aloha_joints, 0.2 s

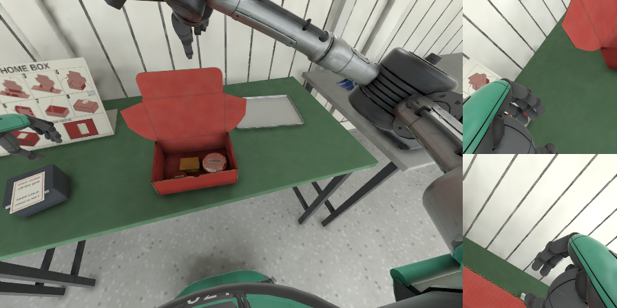R joints 88 24 -67 100 30 -87 64, 594 -8 396, 42 1 -91, 91 1 42, 31, tips 15 24 124, 23 70 125, 6 70 125, -10 40 66, -22 39 59. L joints 31 78 -28 94 100 -47 -28, 526 403 192, 14 -9 -99, -86 48 -17, 41, tips 15 -19 124, 21 -75 125, 4 -75 125, -13 -75 122, -27 -78 109. Torso joints 290. Base. Head -11 46. Camera 111 -14 560, 63 -14 -77, -20 -98 2
[0.541, 1.364, -0.495, 1.632, 1.741, -0.812, -0.488, 0.43, 0.015, -0.019, 0.124, 0.021, -0.075, 0.125, 0.004, -0.075, 0.125, -0.013, -0.075, 0.122, -0.027, -0.078, 0.109, 1.544, 0.423, -1.175, 1.753, 0.522, -1.510, 1.122, 0.32, 0.015, 0.024, 0.124, 0.023, 0.070, 0.125, 0.006, 0.070, 0.125, -0.010, 0.040, 0.066, -0.022, 0.039, 0.059, 0.290, 0.000, 0.000, 0.000, -0.199, 0.800]

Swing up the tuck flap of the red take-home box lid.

[0.550, 1.355, -0.498, 1.631, 1.728, -0.819, -0.481, 0.43, 0.015, -0.019, 0.124, 0.021, -0.075, 0.125, 0.004, -0.075, 0.125, -0.013, -0.075, 0.122, -0.027, -0.078, 0.109, 1.541, 0.427, -1.173, 1.750, 0.524, -1.504, 1.119, 0.32, 0.015, 0.024, 0.124, 0.023, 0.070, 0.126, 0.006, 0.070, 0.125, -0.009, 0.040, 0.066, -0.021, 0.039, 0.059, 0.290, -0.011, 0.017, -0.007, -0.199, 0.800]
